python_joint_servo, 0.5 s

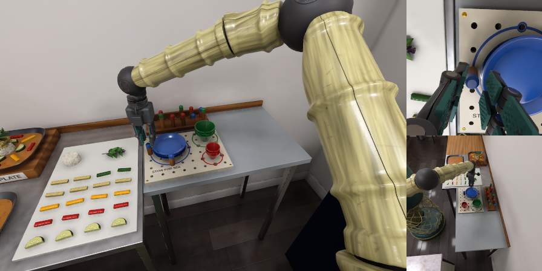R joints 123 4 57 91 -54 -65 73, 709 169 79, 0 -1 -100, -8 -100 1, 27. Torso joints 566. Base. Head -4 39. Camera 136 -6 547, 78 -5 -63, -7 -100 0
arm.servo_j([2.138, 0.074, 0.998, 1.588, -0.949, -1.134, 1.282])
arm.gripper.move(0.027)
torso.move(0.566)
base.move(0.000, 0.000, 0.000)
head.move(-0.070, 0.681)

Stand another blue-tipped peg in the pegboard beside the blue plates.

arm.servo_j([2.113, 0.176, 1.029, 1.476, -0.969, -1.253, 0.953])
arm.gripper.move(0.030)
